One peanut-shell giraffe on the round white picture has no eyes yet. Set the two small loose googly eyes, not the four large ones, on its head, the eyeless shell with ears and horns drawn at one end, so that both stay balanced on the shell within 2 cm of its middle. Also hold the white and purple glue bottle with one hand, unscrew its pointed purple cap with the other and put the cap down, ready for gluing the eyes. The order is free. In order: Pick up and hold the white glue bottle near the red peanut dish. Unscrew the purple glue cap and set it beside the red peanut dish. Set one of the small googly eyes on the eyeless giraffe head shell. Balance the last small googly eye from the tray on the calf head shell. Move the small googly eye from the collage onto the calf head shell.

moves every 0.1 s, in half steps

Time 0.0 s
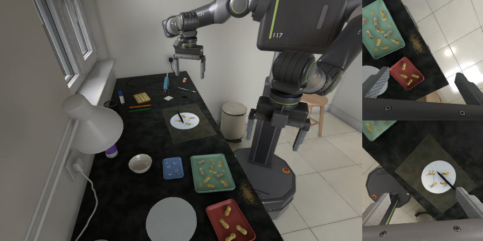C535 R502581449500600500409500542110e483539518 L557593348500600500591500458110e608565394

R502498502500500500472 L504498502500500500460
R496500500498502502500 L502496500500502500460
R486504495495504506500 L502494498500508500460
R469512487489506511500 L501490492500516500500
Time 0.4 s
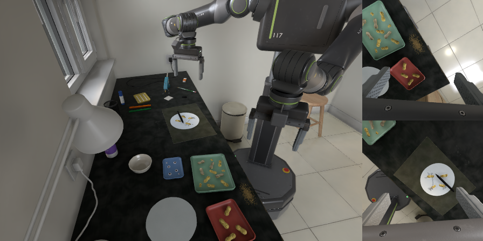C535 R500581448498600499410499543110e483538518 L557593348500600500590500455107e608565393

R450518477482512516500 L499484488500522500460
R436522472478516520500 L499478486500528500460
R431524469478516524500 L499478486500532500465
R427524469476516524500 L498476484500534500500
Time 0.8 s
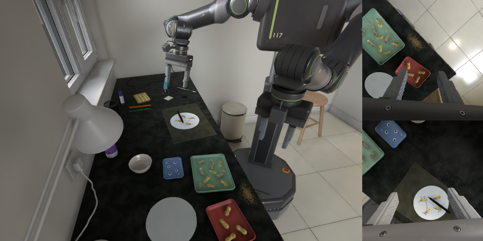C535 R484587441481597483416493554082e485539522 L556588344500600500576500435044e607561389

R427522467476516524500 L498476482500534502500
R427522469476516524500 L498476482500534502500
R429522469476516524500 L500476482500532500500
R429522469475516526500 L500476484500532500500
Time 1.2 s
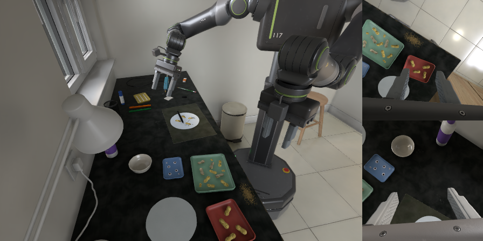C535 R467593433462587470425490566082e489548523 L554583339500600500557500418043e607555384

R429522469475518526500 L498476484500534500500
R426522471476518524500 L498476484500534500500
R427522469476516524500 L498476484500534500500
R429520469474516524500 L498476484500534500500
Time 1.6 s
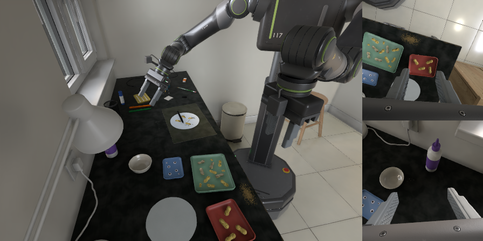C535 R451599427443573461436491576082e496563520 L553578335500600500533500406043e607549380

R429520469474516524500 L500476482500534502500
R428520471476516524500 L500476484500534502500
R428518471476518524500 L500476484498534500500
R432518471476518524500 L498476484500532500500
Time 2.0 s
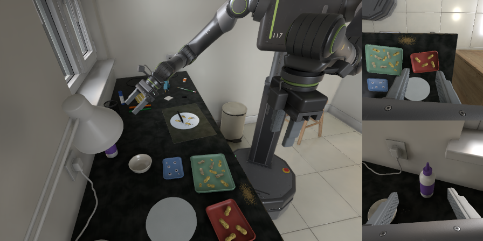C535 R436603421429556458446494584082e502574512 L552574332500600500511500401043e606542377

R438518474478516522500 L499478486500528500500
R452512479482512518500 L501482490500522500500
R467506487487508513500 L503488494500516500500
R485502492491504507500 L504492498500508502500
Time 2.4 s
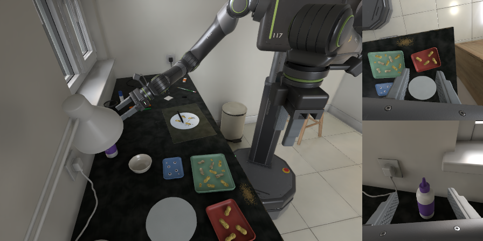C535 R424607416418540459455500589082e505581503 L551570328500600500492500400043e605535374

hold
hold
hold
R502498500
hold
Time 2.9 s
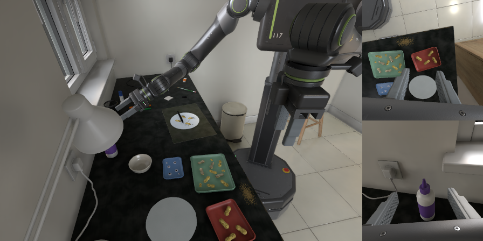C535 R423607416418539459455500589082e505581502 L551570328500600500492500400043e606535374

hold
L508496505
L507496507
hold
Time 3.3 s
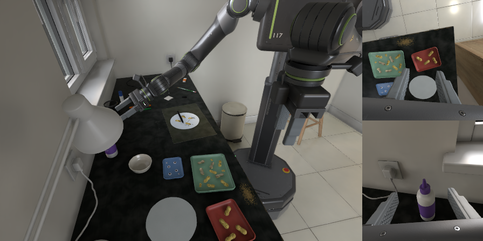C535 R423607416418539459455500589082e505581502 L551570329500600500492500400043e606536374

hold
hold
R502502502 L506504503
R502514502e499520492 L506516503e498508500
R504528500e499536492 L506530503e496522500
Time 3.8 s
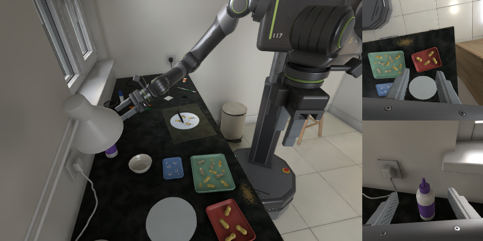C535 R423608416418539459455500589082e506582502 L552572329500600500492500400043e606538375

R504540500e501544492 L504542502e496532500
R502548500e503546490 L504548502e498536500
R502544502e503546490 L504546502e498534500
R504540500e501544492 L504540502e496532500
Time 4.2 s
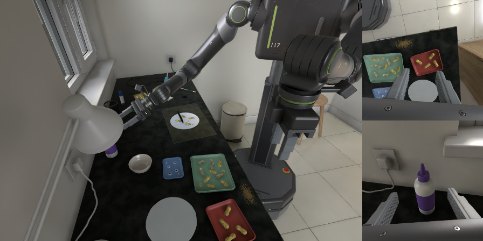C535 R423619416418539459455500590082e506592502 L551583329500600500492500400043e606548375

R504538502e499542492 L506538503e496532500
R502536502e499542492 L506538503e498532500
R502536502e499542492 L504538502e496532500
R502538500e499544492 L504540502e496532500
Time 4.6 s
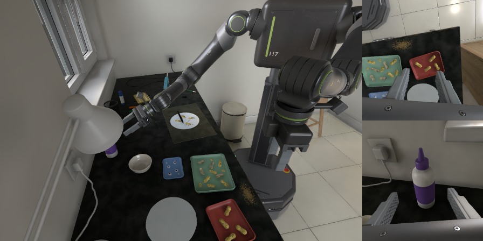C535 R423628416418539459455500589082e506601502 L552592329500600500492500400043e606557375

R504540500e501544492 L504540502e496534500
R504536500e499542494 L504538502e496532500
R502532502e499540494 L506534503e496530500
R502526502e496536496 L506526503e496526498
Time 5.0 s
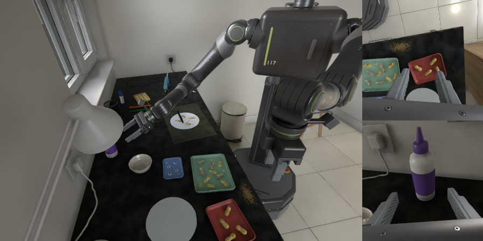C535 R423636416418539459455500589082e506611502 L551600329500600500492500400043e606566375

R502514502e496524496 L504514502e496512498
hold
hold
R504498500
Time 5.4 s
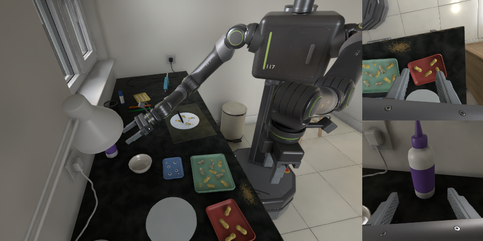C535 R423639416418539459455500589082e505613502 L551602329500600500492500400043e606568374

hold
hold
R492498497
R481496492
